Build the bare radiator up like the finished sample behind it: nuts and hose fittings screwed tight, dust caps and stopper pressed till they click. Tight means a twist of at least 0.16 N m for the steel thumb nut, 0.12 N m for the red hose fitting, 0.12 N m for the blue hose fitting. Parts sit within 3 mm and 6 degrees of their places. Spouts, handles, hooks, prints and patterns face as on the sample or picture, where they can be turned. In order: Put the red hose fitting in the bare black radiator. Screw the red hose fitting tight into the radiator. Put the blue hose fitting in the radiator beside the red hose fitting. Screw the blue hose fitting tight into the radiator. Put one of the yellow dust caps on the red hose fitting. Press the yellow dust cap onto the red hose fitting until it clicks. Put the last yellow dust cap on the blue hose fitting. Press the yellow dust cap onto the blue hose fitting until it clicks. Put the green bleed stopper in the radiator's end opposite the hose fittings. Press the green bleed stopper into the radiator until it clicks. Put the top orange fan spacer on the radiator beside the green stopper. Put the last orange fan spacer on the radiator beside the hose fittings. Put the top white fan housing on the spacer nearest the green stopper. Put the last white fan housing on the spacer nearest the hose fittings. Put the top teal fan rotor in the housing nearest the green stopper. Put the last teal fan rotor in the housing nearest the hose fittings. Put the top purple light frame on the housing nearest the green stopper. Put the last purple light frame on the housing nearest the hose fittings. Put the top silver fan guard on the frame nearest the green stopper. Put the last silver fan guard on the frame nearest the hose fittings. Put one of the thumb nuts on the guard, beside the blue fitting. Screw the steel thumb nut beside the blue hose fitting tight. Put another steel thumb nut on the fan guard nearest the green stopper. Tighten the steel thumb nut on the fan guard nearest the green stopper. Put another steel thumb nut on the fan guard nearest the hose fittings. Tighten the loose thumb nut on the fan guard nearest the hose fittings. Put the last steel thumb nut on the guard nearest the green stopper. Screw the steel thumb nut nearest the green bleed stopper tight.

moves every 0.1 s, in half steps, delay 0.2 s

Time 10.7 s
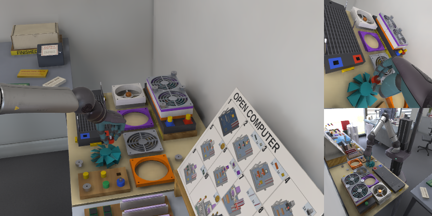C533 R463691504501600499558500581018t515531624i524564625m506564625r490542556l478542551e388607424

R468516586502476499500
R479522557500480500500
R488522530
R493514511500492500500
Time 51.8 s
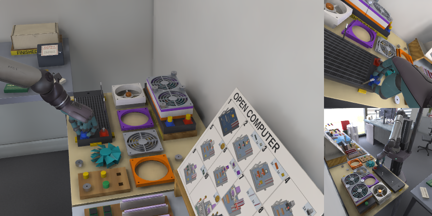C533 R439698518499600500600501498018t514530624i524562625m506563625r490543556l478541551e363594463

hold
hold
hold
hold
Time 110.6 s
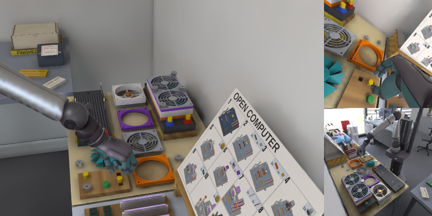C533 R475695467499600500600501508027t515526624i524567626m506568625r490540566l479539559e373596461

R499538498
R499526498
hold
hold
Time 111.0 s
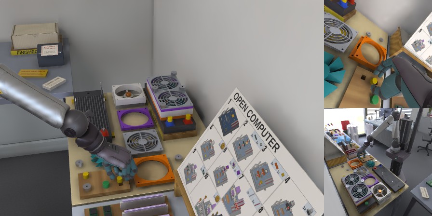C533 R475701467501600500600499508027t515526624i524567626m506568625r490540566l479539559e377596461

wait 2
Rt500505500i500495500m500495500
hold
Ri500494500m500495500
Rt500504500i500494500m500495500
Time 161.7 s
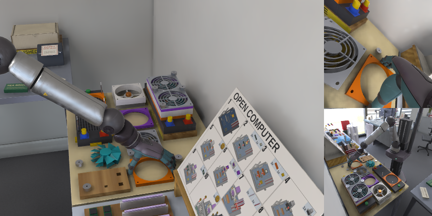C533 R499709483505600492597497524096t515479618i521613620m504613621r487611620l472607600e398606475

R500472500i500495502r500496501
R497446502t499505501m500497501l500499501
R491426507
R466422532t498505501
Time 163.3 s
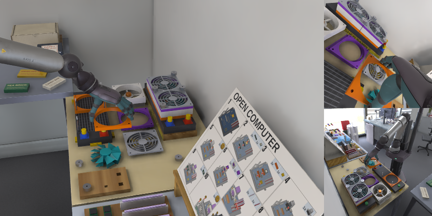C533 R462683523505600492597497523096t515481619i521613620m504612622r488612620l472605602e361597482

R414486588
R434502565
R456516542
R478516520
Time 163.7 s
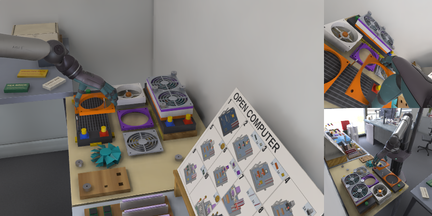C533 R447680538505600492597497523096t515481619i521613620m504612622r488612620l472605602e354597481

hold
hold
hold
hold
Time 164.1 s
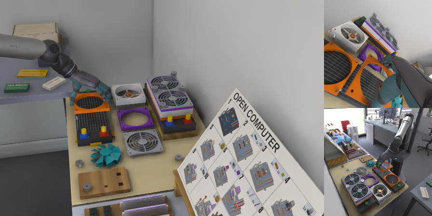C533 R443682542505600492597497523096t515481619i521613620m504612622r488612620l472605602e352598484

R499508496503498500500
R498516494
R498522494504498499500
R498522494
R499524496
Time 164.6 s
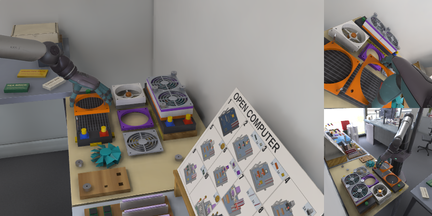C533 R443684542505600493597497524096t515481619i521613620m504612622r488612620l472605602e352598483

R499526496
R500538497
R500550497
R499560498
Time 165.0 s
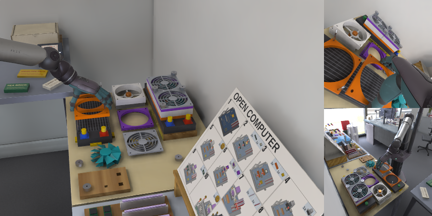C533 R443688542505600494597496524096t515481619i521613620m504612622r488612620l472605602e352598485

R499558498
R500548497
R500536497
R499520498
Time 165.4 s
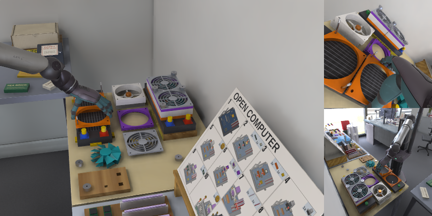C533 R443696542505600494597496524096t515481619i521613620m504612622r488612620l472605602e352601491

hold
Rt499503500i500494502m500496501r500496501
hold
hold
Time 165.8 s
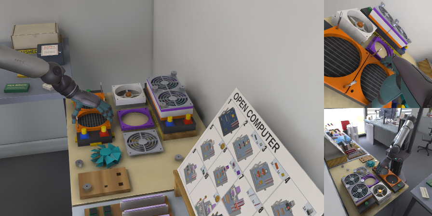C533 R443701542505600494597496524096t514480619i521613620m504612622r488612620l472605602e352602494

hold
hold
hold
R499500496
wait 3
Ri500497502m500498501r500498500
Rt500501500i500499500m500499500r500499500
Rt500499499i500501499m500501499r500501499l500501499
Rt500496499i500503498m500503498r500503498l500503498
Rt500496498i500503498m500503498r500503498l500504497
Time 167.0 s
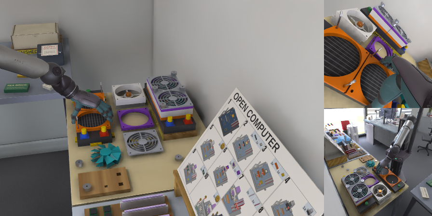C533 R443701542505600494597496524096t515480618i521613620m504612622r487611619l472605602e352602494

Rt497498499l500504497
Rt500500499m500503498r500506497l500506496
Ri500501499m500503498r500505497
R499496498t501500500i500501499l500506496
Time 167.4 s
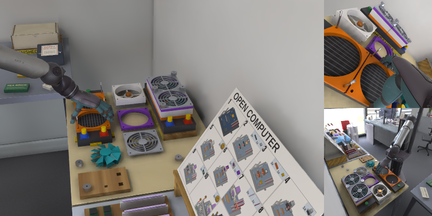C533 R443701542505600494597496524096t514476616i521616618m504615620r487615617l473605601e352602494

R499486498r500501499l500505496e495500497
R499472498500498500500i500501500m500501500l499505496
R500454497500490500500
R500442497501478502500
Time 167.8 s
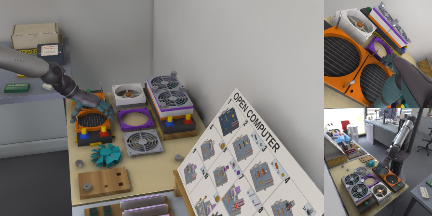C533 R443700542505600494597496524096t515476616i522617617m504618618r487619614l473613596e352602494

R500432497501468502500
R500426497501460502500t500499500
R501428502501456502500
R506434508501454502500
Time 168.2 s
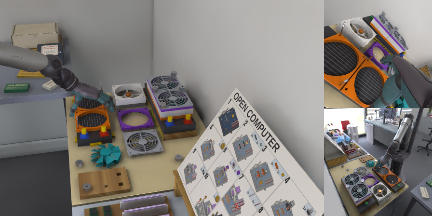C533 R443691542505600495593497535096t515476616i522617617m504619618r487619614l472616594e354599485

R511448517501452502500
R518460526500452500500
R524478537500452500500
R530490545500454500500
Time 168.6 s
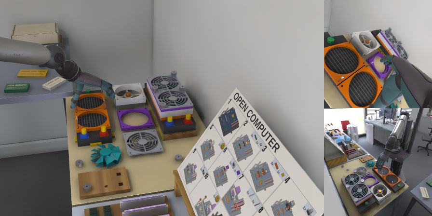C533 R444682543505600496583498556096t515475616i522617617m504619618r487619614l472616594e358596474

R535502554500454500500
R538510559502452499500
R540514560502452499500
R541516562503452500500
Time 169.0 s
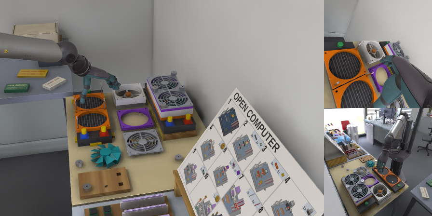C533 R449680552506600497563499578096t515475616i522617617m504619618r487619614l472616594e365597478

R541516562502454499500
R541516562502454499500
R540516560502454499500e576542545
R540514560502452499500
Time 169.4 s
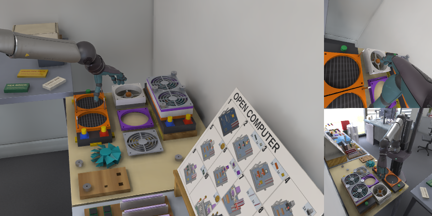C533 R456683563506600499540498592096t515475616i522617617m504619618r487619614l472616594e377601485

R540516560502452499500
R541516562502454499500
R541516562502454499500
R540514560500454497500
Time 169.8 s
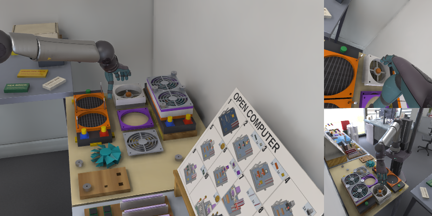C533 R462685573507600501514498599096t515475616i522617617m504619618r487619614l472616594e389608492

R537514557500456497500
R533512553500462497500
R526510540502470499500
R517506528502478499500
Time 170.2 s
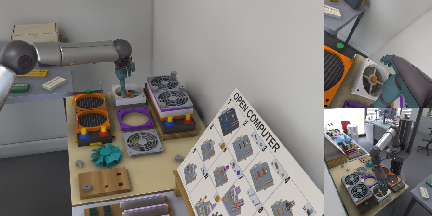C533 R469688584507600503488498599096t515475616i522617617m504619618r487619614l472616594e403620500

R510502513
R504500505
hold
hold
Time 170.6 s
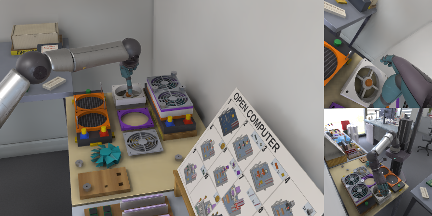C533 R472689588508600504476498597096t515475616i522617617m504619618r487619614l472616594e410630504

hold
R499508498
R499518498
R499536498
R499548498
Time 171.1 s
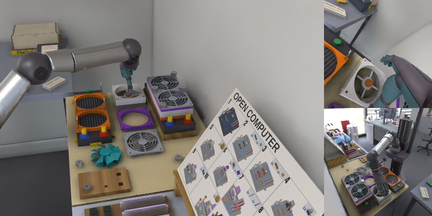C533 R472690589508600504476498597096t515475616i522617617m504619618r487619614l472616594e410630504

R499548498
R499538498
R498522497
R498510497
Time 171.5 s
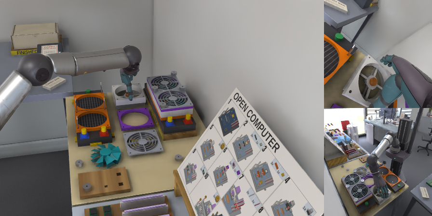C533 R472697589508600504476498597096t515475616i522617617m504619618r487619614l472616594e411632505

hold
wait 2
Rt500505503i500495503m500494503r500494504l500495504
hold
Ri500495503m500495503r500494503l500495504
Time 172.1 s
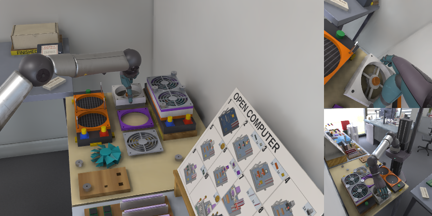C533 R472700589508600504476498597096t515475616i522617617m504619618r487619614l472616594e412632505

Rt500499499i499500500m500496503r500495503l500495503
Ri500499500m500501500r500495503l500496503
Rt500504501i500497501m500500499
Rt500510503i500494502m500499499r500497501
